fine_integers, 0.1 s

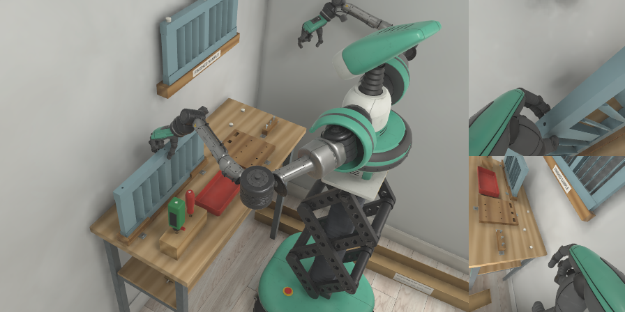R 401 -479 316, 0 0 -100, 70 71 0, 41, tips 16 9 116, 15 85 118, 6 43 74, -9 40 66, -21 39 59. L 568 368 230, 2 17 -98, -100 -1 -2, 28, tips 14 -25 124, 24 -67 126, 6 -68 125, -10 -43 56, -22 -42 51. Base. Camera -174 1272 1291, 34 -65 -68, -86 -50 6
40120,-47905,31647,11858,29026,-41,4051,1554,863,11633,1512,8486,11768,599,4340,7423,-945,4039,6560,-2141,3877,5912,56790,36824,22981,-21367,21089,1645,2787,1441,-2477,12440,2364,-6741,12567,617,-6787,12499,-1044,-4258,5615,-2201,-4196,5069,0,0,0

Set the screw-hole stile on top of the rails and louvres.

40123,-47916,31651,11858,29025,-40,4028,1548,857,11632,1515,8484,11772,600,4341,7433,-948,4052,6563,-2125,3875,5916,56789,36871,23107,-21363,21086,1638,3771,1441,-2007,12442,2363,-7341,12568,616,-7336,12500,-1044,-4158,5865,-2152,-4164,5115,0,11,0
